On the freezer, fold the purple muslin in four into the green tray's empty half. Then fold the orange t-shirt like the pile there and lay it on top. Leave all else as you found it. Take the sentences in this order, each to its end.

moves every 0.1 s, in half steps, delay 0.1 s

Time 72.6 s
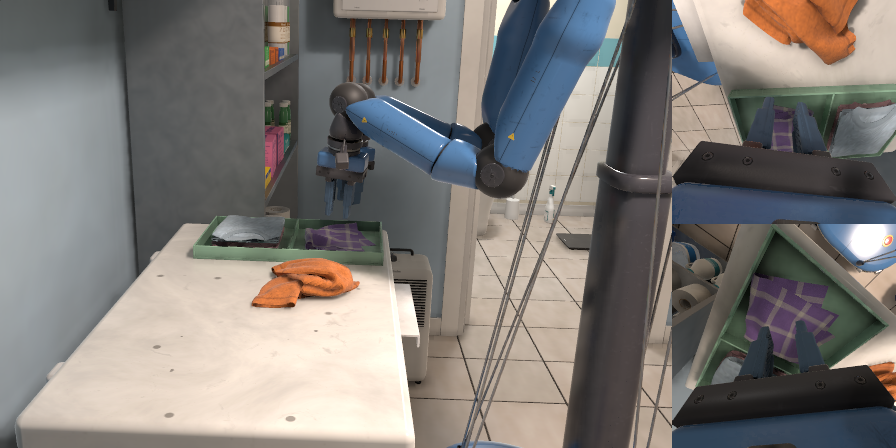C517 R510603632494600501562505422030e590567636 L503597586494599510403491524026e573563543

R510520477500536497500 L500502482497506497500
R508520475498536499500 L502502483496504499500
R508520475497534497500 L502502483497504500500
R508520475497534497500 L503504481498506499500
R507520477498536496500 L502504483498506499500
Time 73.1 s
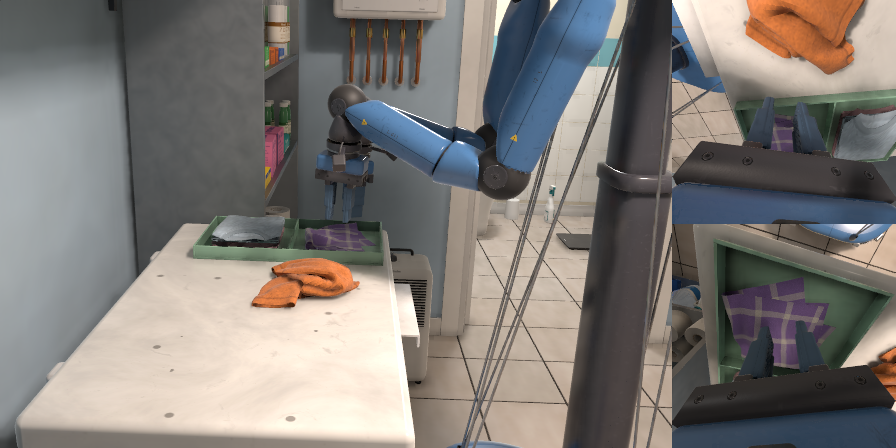C517 R512609625497600501533502405030e591567635 L503598581495600508405493529026e574563541

R508522478498536496500 L502502483498504499500
R507520477497536497500 L500502482498504499500
R508520475498536499500 L500502482498506499500
R508518478498532499500 L502502483497506497500
R506512487498520499500
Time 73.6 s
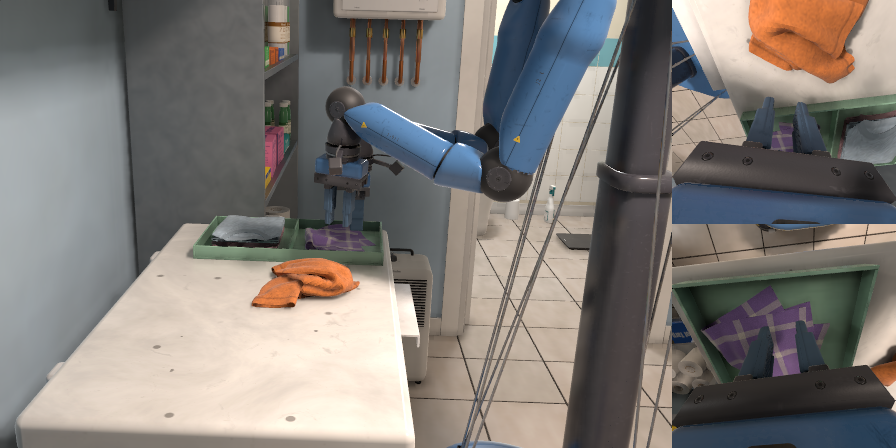C517 R514614619500600501502501400030e591567635 L503599576497600507406495534026e574564540

hold
L500500500
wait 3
R498498499
hold
hold
